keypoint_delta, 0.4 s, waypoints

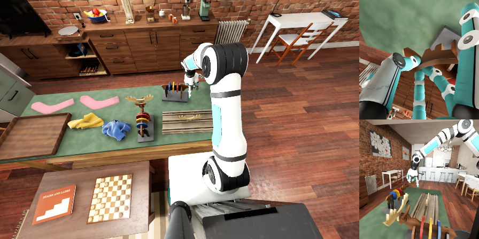R 106 668 708, 21 93 29, -82 1 57, 6, tips 0 -10 146, 94 -31 144, 6 10 146, -6 10 146, -89 -29 145. Camera 896, 0 86 51, 100 0 0

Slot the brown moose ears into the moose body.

R485466560466500525466500502t500523483i500500500m489482486r511482486l500500500
